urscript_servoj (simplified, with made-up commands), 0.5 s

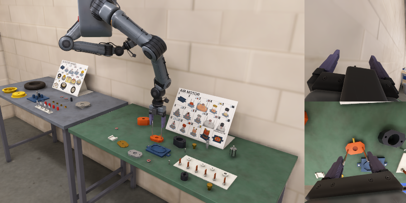R joints 56 37 -117 85 -39 -23 -94, 339 -240 961, 0 0 -100, 75 -66 0, 72. L joints -52 -6 1 138 -7 35 -4, 328 233 1445, 86 0 51, 0 -100 0, 94. Torso joints 787. Base. Camera 13 -1630 1640, 19 92 -35, 98 -20 2
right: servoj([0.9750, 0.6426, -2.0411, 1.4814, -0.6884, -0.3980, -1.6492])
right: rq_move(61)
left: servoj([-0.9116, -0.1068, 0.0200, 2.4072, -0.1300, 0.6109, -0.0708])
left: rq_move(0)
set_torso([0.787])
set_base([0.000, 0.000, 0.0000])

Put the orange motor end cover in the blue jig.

right: servoj([1.0049, 0.6932, -2.0354, 1.5529, -0.7157, -0.4140, -1.6321])
right: rq_move(89)
set_base([0.000, 0.000, 0.0002])
